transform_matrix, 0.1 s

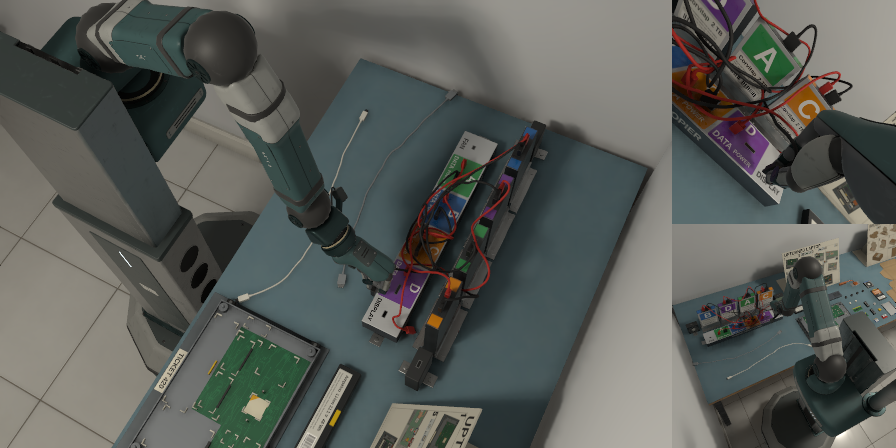R -3 -523 85, -13 -7 -99, 2 -100 7, 0, tips 16 36 126, 16 53 126, 6 45 63. Base. Camera -458 -809 1431, 36 28 -89, 49 -87 -7
matrix: 0.992 0.019 -0.126 -0.003 0.010 -0.997 -0.074 -0.523 -0.127 0.072 -0.989 0.085; gripper: 0.000; thumb: 0.016 0.036 0.126; index: 0.016 0.053 0.126; middle: 0.006 0.045 0.063
base: 0.000 0.000 0.000

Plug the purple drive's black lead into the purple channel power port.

matrix: 0.995 0.003 -0.096 0.010 -0.003 -0.998 -0.067 -0.542 -0.096 0.067 -0.993 0.075; thumb: 0.018 0.054 0.120; index: 0.019 0.038 0.121
